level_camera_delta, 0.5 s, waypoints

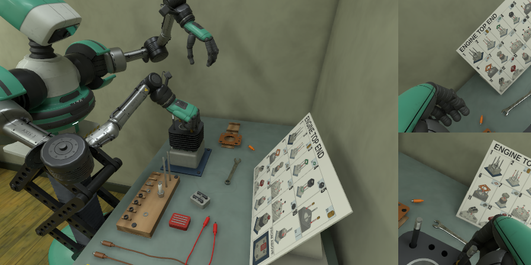R -33 404 744, 11 97 23, 96 -5 -26, 1, tips 15 36 124, 16 59 125, 7 45 63, -11 43 56, -22 42 51. L 3 188 859, 0 100 0, -90 0 43, 52, tips 15 -13 124, 21 -81 126, 4 -81 125, -13 -81 122, -27 -83 109. Base. Camera 582, -1 49 87, 100 1 0

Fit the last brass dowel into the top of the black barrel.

R502501503500500500499t501507498i501492497m500500500r500500500l501500500 L500500500500500500501t500500500i500500500m500500500r500500500l499500500 B500500500
